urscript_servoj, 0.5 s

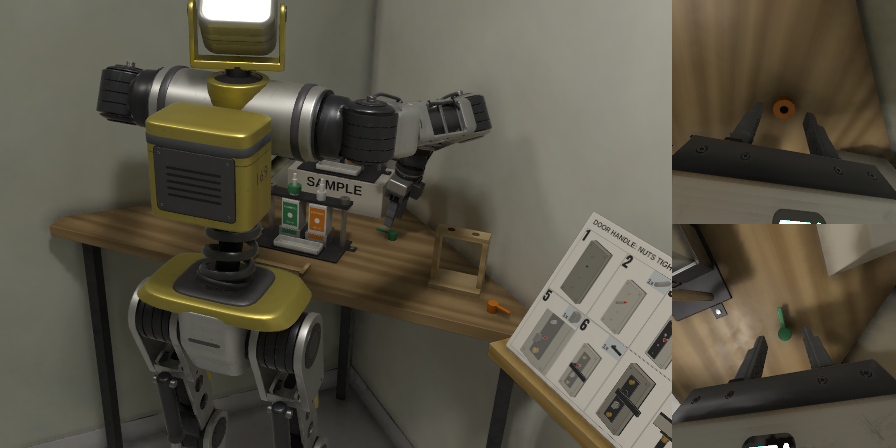R joints 83 27 -118 63 110 -52 128, 544 -175 60, 4 20 -98, 99 -17 0, 49. L joints 66 30 -87 61 76 -72 -59, 534 219 39, 0 0 -100, 100 -4 0, 57. Torso joints 475. Base. Camera -1036 -500 848, 85 26 -45, 31 -95 5
servoj([1.4512, 0.4743, -2.0612, 1.0966, 1.9227, -0.9015, 2.2386]) # right
rq_move(142) # right
servoj([1.1496, 0.5180, -1.5149, 1.0681, 1.3192, -1.2635, -1.0293]) # left
rq_move(123) # left
set_torso([0.475])
set_base([0.000, 0.000, 0.0000])

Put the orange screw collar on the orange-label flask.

servoj([1.4507, 0.4733, -2.0610, 1.0951, 1.9231, -0.9020, 2.2381]) # right
servoj([1.1089, 0.4745, -1.5172, 0.9813, 1.3054, -1.2203, -1.0634]) # left
rq_move(240) # left
set_base([0.000, 0.000, -0.0002])
